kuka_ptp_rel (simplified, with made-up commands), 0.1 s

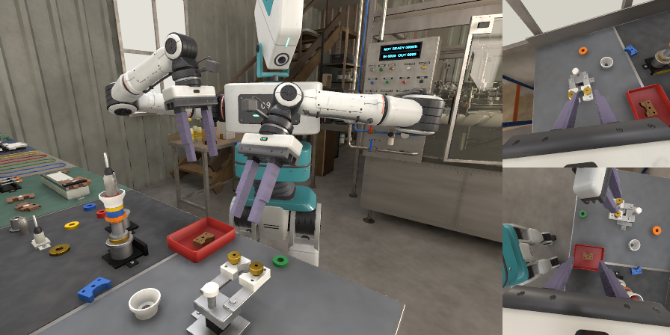R joints 98 41 -68 112 -75 101 9, 403 -120 251, 9 19 -98, 91 -41 0, 61. L joints 91 30 -83 107 -116 76 -131, 550 33 172, 53 -22 -82, -48 -88 -7, 38. Torso joints 397. Base. Camera 1008 165 405, -93 -24 -28, -25 97 -1

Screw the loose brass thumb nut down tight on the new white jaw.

END
